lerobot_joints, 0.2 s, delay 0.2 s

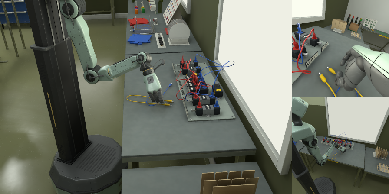R joints -12 4 114 -32 -90 75, 594 13 37, 29 14 -95, 44 -90 0, 10, tips 22 36 129, 23 78 131, 8 52 89, -13 49 80. Torso joints 635. Base. Camera 1142 -1300 906, -38 77 -51, 91 42 -4
{"j1.pos": -12.5, "j2.pos": 3.7, "j3.pos": 113.5, "j4.pos": -31.7, "j5.pos": -89.6, "j6.pos": 74.9, "grip.pos": 9, "thumb_x.pos": 22.2, "thumb_y.pos": 35.5, "thumb_z.pos": 129.0, "index_x.pos": 23.5, "index_y.pos": 77.5, "index_z.pos": 130.5, "middle_x.pos": 7.7, "middle_y.pos": 52.4, "middle_z.pos": 89.5, "ring_x.pos": -13.4, "ring_y.pos": 48.5, "ring_z.pos": 79.8, "t1.pos": 634.7, "forward.pos": 0.0, "left.pos": 0.0, "turn_left.pos": 0.0}

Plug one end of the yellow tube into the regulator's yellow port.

{"j1.pos": -12.4, "j2.pos": 3.6, "j3.pos": 113.0, "j4.pos": -31.7, "j5.pos": -89.0, "j6.pos": 74.8, "grip.pos": 9, "thumb_x.pos": 22.1, "thumb_y.pos": 35.5, "thumb_z.pos": 129.0, "index_x.pos": 23.0, "index_y.pos": 77.3, "index_z.pos": 130.7, "middle_x.pos": 7.6, "middle_y.pos": 52.1, "middle_z.pos": 88.9, "ring_x.pos": -13.4, "ring_y.pos": 48.5, "ring_z.pos": 79.9, "t1.pos": 634.8, "forward.pos": 0.0, "left.pos": 0.0, "turn_left.pos": 0.0}
